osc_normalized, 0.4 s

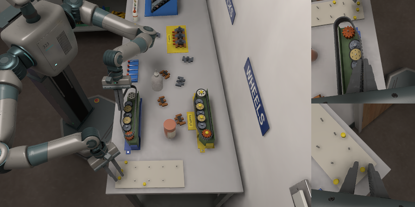R 697 -392 53, 41 -17 -90, -39 -92 0, 25. L 560 -114 154, 19 -37 -91, -88 -47 0, 3. Base. Camera 1045 -542 1122, -30 45 -84, 88 46 -6

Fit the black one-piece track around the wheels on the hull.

[0.000, 0.000, 0.000, 0.000, 0.000, 0.000, 0.61, -0.004, -0.010, -0.049, 0.000, 0.000, 0.000, 0.99, 0.000, 0.000, 0.000]
